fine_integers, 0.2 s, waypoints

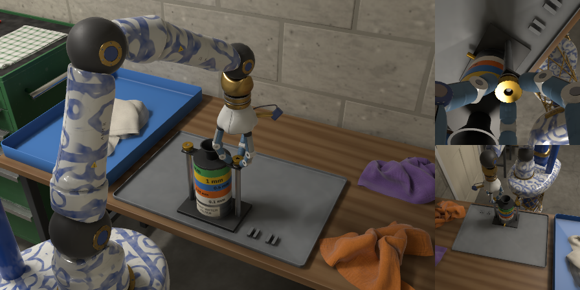R 471 38 202, 0 0 -100, -90 -44 0, 24, tips 0 -19 146, 18 11 146, -17 11 146. Base. Camera -129 -690 912, 49 65 -58, 79 -61 -3
47063,3847,20239,-26658,16553,17,2425,0,-1942,14580,1811,1082,14593,-1683,1054,14609,0,0,0

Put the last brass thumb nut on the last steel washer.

47039,3777,20517,-29307,10863,259,2704,0,-2142,14580,1911,1182,14593,-1883,1154,14609,4,0,0
